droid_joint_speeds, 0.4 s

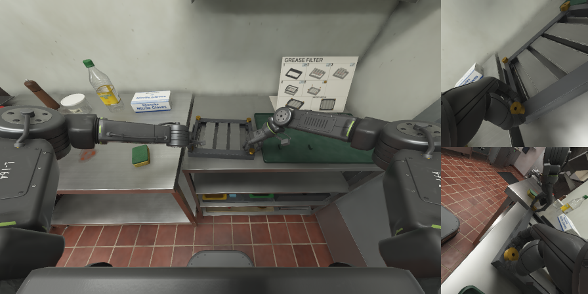R joints 85 41 -108 80 126 -49 -69, 536 -141 55, 0 -1 -100, 0 100 -1, 19, tips 11 23 104, 20 55 105, 5 55 104, -9 36 47, -18 35 43. L joints 92 36 -118 104 43 -60 94, 555 135 55, 0 1 -100, -100 -8 0, 19, tips 12 -21 105, 20 -53 105, 5 -54 106, -9 -36 47, -18 -35 43. Torso joints 790. Base. Head 0 50. Camera 131 0 575, 63 0 -77, 0 -100 0

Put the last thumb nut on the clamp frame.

[0.75, -0.22, -1.14, 0.54, -1.41, 1.11, 2.83, 0.94, 0.000, 0.000, 0.000, 0.000, 0.000, 0.000, 0.000, 0.000, 0.000, 0.000, 0.000, 0.000, 0.000, 0.000, 0.000, 0.28, 0.02, -0.42, -0.23, 0.85, 1.12, -1.65, 0.95, 0.000, 0.000, 0.000, 0.000, 0.000, 0.000, 0.000, 0.000, 0.000, 0.000, 0.000, 0.000, 0.000, 0.000, 0.000, 0.001, 0.000, 0.000, 0.000, 0.00, 0.00]
